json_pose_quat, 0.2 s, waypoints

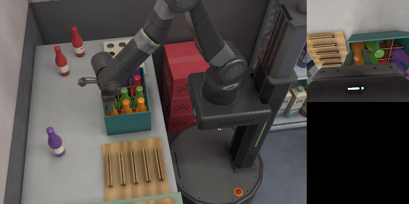R 511 47 155, 0 0 -100, 0 -100 0, 27. Base. Camera 453 873 1238, -8 -60 -79, -99 14 0
{"arm": {"position": [0.511, 0.047, 0.155], "rotation": [0.001, -1.000, 0.000, 0.000], "gripper": 0.027}, "base": [0.000, 0.000, 0.000]}

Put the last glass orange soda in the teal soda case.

{"arm": {"position": [0.511, 0.047, 0.148], "gripper": 0.046}}
